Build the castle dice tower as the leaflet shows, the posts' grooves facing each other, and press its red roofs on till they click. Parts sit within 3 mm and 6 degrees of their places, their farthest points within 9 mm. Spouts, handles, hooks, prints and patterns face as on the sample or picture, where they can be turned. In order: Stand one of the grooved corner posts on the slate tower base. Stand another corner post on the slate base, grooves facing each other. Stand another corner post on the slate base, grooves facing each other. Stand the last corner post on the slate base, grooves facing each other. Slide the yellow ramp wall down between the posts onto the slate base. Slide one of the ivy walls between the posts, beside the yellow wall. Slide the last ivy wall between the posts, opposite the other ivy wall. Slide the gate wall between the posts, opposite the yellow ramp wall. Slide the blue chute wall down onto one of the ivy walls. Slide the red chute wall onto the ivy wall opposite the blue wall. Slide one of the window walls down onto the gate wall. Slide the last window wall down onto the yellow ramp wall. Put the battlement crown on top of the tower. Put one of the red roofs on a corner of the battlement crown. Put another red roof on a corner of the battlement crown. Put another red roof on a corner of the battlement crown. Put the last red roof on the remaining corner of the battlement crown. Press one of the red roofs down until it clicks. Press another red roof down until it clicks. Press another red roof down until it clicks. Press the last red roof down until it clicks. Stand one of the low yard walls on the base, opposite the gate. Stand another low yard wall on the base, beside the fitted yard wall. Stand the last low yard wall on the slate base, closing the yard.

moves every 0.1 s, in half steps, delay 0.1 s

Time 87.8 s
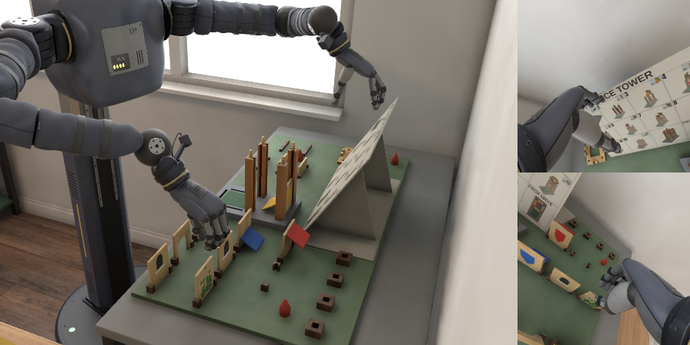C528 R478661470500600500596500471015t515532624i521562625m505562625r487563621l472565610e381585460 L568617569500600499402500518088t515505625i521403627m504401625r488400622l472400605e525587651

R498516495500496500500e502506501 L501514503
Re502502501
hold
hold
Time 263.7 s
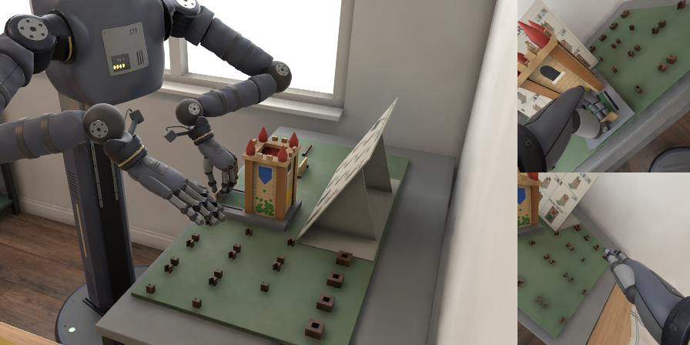C528 R462640464501600500599499483030t556604574i527643597m504654602r483645598l460623586e359605465 L477678556499600500415499553014t515467625i521437626m505439625r488443621l473440609e516621624

Lt500501500i500501500
hold
hold
hold
L500484500
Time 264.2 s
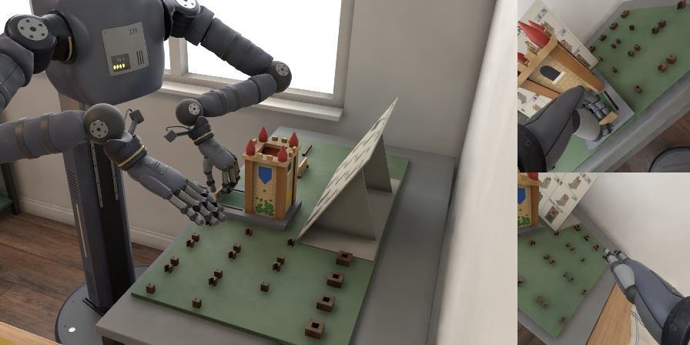C528 R462640464501600500599499483030t556604574i527643597m504654602r483645598l460623586e359605465 L477678556499600500415499553017t515469625i521438626m505438625r488437621l473435609e516621624

L500464500e510482491
L503444499
L507426498
L514414496503500499500
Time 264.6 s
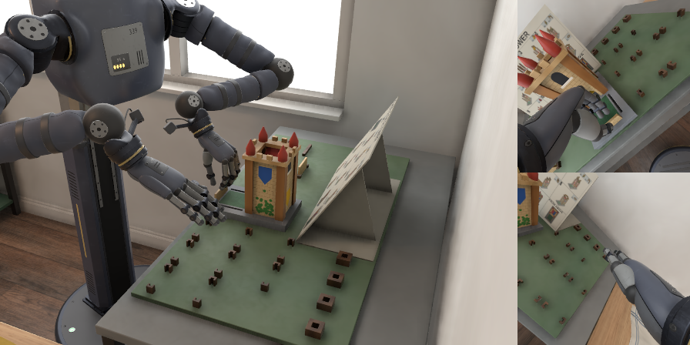C528 R462640464501600500599499483030t556604574i527643597m504654602r483645598l460623586e359605465 L478669556499600499415499553017t515469625i521438626m505438625r488437621l473435609e518616622

L519406494e520454484
L524404491e524444485
L531404490503500499500e529428489
L542408487e532400498
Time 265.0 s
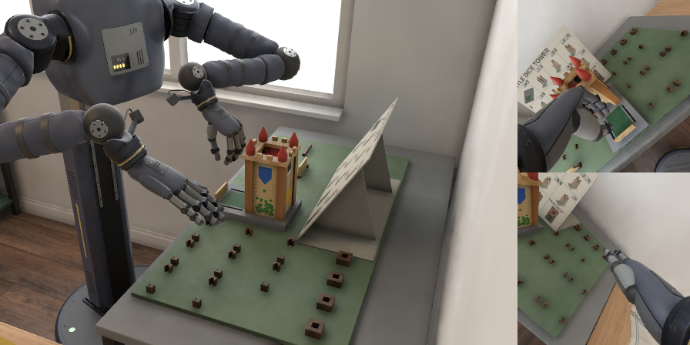C528 R462640464501600500599500483030t556604574i527643597m504654602r483645598l460623586e359605465 L483648554499600501415499553017t515469625i521438626m505438625r488437621l473435609e524604619

L558416486503500499500e526394515
L574434487505500498500e519424538
L588450490505500498500e510456552
L596466497505500498500e505470559
